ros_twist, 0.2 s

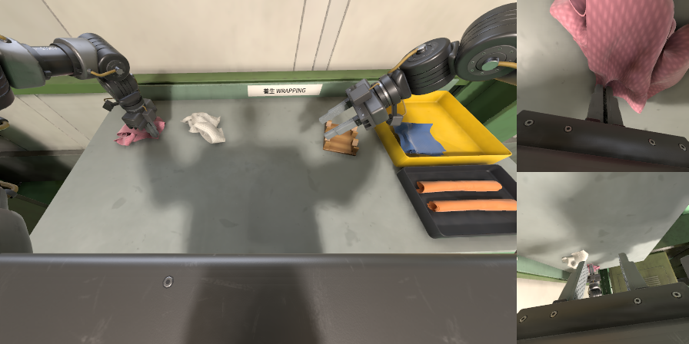R 466 -183 188, -3 71 -70, -100 -3 1, 49. L 609 410 16, 1 0 -100, 98 -19 1, 2. Base. Head 0 58. Camera 119 0 513, 53 0 -85, 0 -100 0

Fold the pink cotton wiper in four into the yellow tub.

right_twist: {linear: {x: 0.000, y: 0.000, z: 0.000}, angular: {x: 0.00, y: 0.00, z: 0.00}}
right_gripper: {position: 0.049}
left_twist: {linear: {x: -0.008, y: 0.018, z: 0.134}, angular: {x: 0.00, y: 0.04, z: -0.13}}
left_gripper: {position: 0.000}
cmd_vel: {linear: {x: 0.000, y: 0.000}, angular: {z: 0.00}}
head: {pan: 0.00, tilt: 0.00}
